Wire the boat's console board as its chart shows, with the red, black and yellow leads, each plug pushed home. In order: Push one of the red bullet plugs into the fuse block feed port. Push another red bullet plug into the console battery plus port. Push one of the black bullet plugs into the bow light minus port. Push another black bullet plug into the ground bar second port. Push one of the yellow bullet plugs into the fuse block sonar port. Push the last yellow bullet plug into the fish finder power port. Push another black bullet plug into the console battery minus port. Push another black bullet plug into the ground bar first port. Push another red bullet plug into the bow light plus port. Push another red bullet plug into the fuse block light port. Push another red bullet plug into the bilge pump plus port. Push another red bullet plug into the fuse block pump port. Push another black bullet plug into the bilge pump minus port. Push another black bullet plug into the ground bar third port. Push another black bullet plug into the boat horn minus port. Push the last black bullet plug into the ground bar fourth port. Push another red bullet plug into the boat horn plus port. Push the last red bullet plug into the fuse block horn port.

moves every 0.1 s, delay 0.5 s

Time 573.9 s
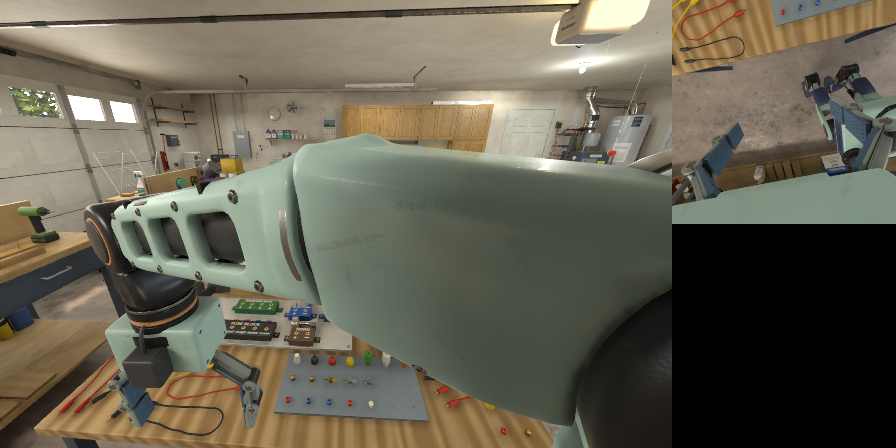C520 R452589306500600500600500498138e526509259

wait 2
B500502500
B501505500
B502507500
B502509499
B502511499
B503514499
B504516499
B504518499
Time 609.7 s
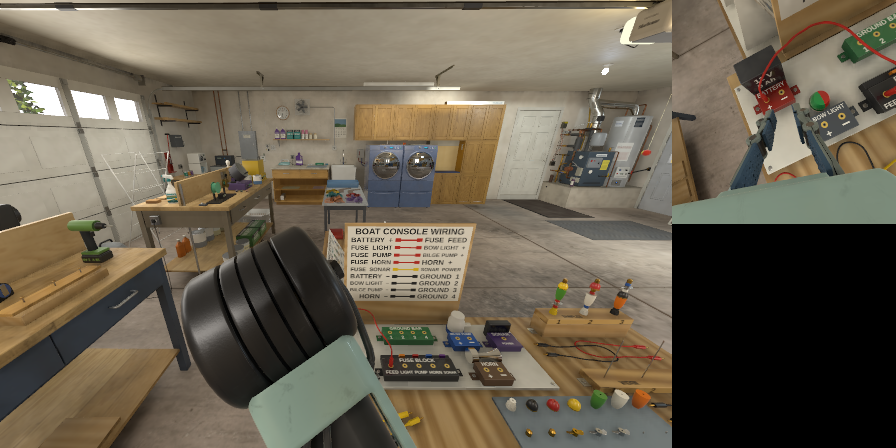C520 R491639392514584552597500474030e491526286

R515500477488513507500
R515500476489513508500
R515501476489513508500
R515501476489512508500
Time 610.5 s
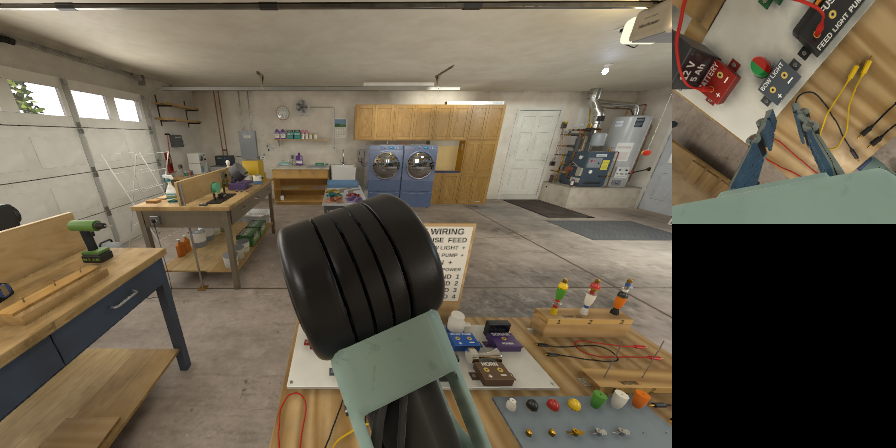C520 R504637370509599513579501439030e504520288

R515501476492513511500
R515502477493513511500
R515502476493512511500
R514503477493512511500
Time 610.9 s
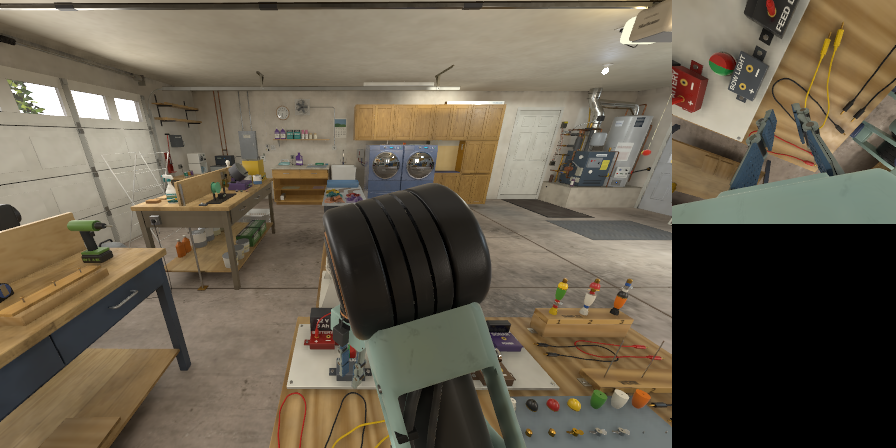C520 R510638360495600497566501425030e512518289

R514503478494512512500
R514503478495512512500
R514503478495512512500
R514504478496513513500
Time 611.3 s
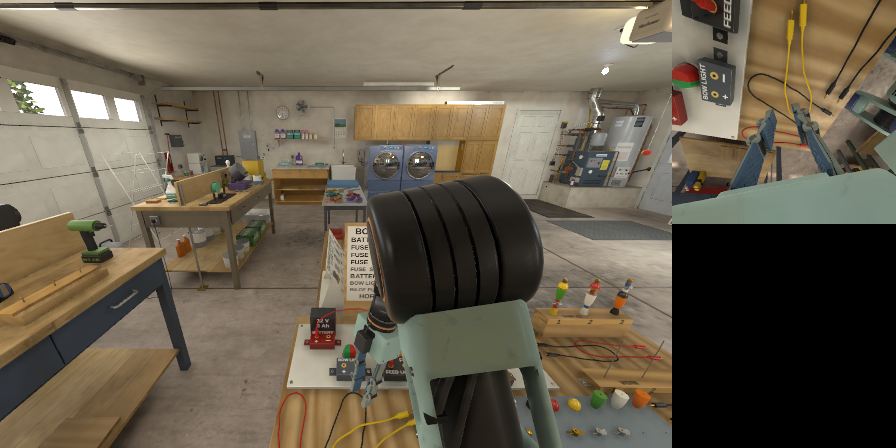C520 R517638349477597488550501413030e519517289

R514506478496513513500
R514506478497512513500e514508517
R514508479498512513500
R513510480498512513500
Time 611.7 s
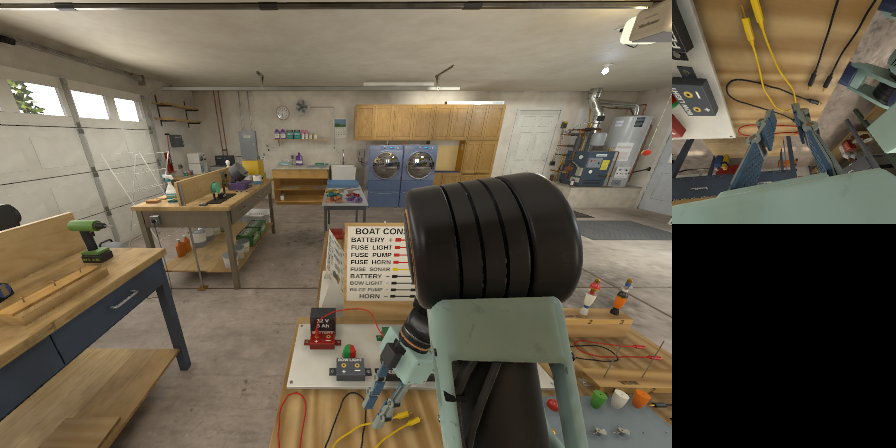C520 R523639339458589486533501406030e526516291

R512512482499512512500
R509516486500510510500
R506518490500507508500
R504519495499504505500
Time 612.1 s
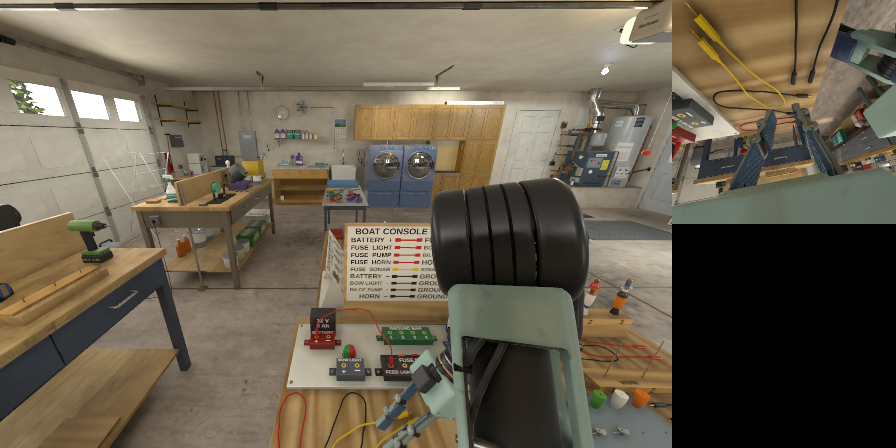C520 R529642330438578492514501401030e533519296

R502516497499502502500
R500510499
R500505500
R500503500
